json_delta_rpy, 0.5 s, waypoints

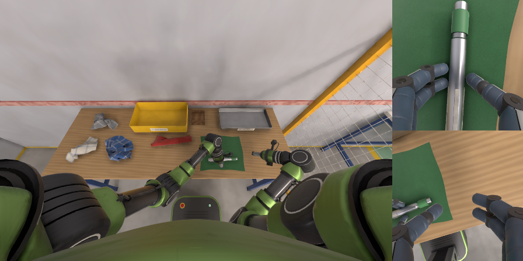R 375 -372 161, 37 -4 -93, -24 -97 -5, 42, tips 0 -30 146, 12 29 147, -12 28 147. L 404 -179 20, 16 -36 -92, -99 -2 -17, 25, tips 0 21 144, 12 -22 147, -12 -21 146. Base. Head 0 58. Camera 101 -2 881, 53 0 -85, 0 -100 0

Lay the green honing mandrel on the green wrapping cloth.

{"right": {"position": {"x": -0.1, "y": 0.1, "z": -2.7}, "thumb": {"thumb_x": 0.0, "thumb_y": 0.5, "thumb_z": 0.0}, "index": {"index_x": 0.0, "index_y": -0.2, "index_z": 0.0}, "middle": {"middle_x": 0.0, "middle_y": 0.1, "middle_z": 0.0}}, "left": {"position": {"x": 0.1, "y": 1.3, "z": 6.4}, "rotation": {"roll": 0.2, "pitch": -0.1, "yaw": -0.9}, "grip": 0.34, "thumb": {"thumb_x": 0.0, "thumb_y": 13.1, "thumb_z": 2.4}, "index": {"index_x": 0.0, "index_y": -5.5, "index_z": 0.0}, "middle": {"middle_x": 0.0, "middle_y": -5.9, "middle_z": 0.7}}, "base": {"forward": -0.4, "left": 0.0, "turn_left": 0.0}}
